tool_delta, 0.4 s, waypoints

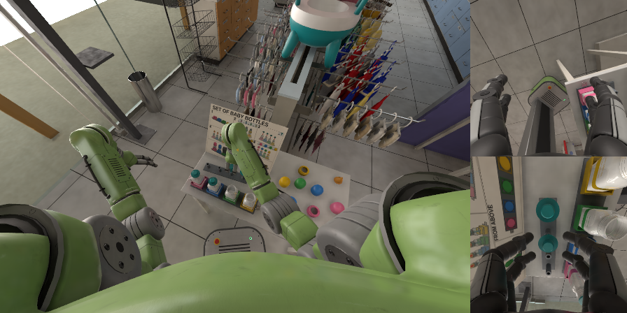R -3 706 357, 0 100 0, -31 0 -95, 46, tips 19 -31 146, 18 31 147, -18 31 147, -18 -31 147. L -425 631 278, 0 100 0, 69 0 72, 126, tips 18 74 147, 18 -74 147, -18 -74 147, -18 74 147. Base. Camera 847, 0 87 50, 100 0 0

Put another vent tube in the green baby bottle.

R500499515500500500478t500512500i500488500m500488500r500512500 L500500500 B500500500
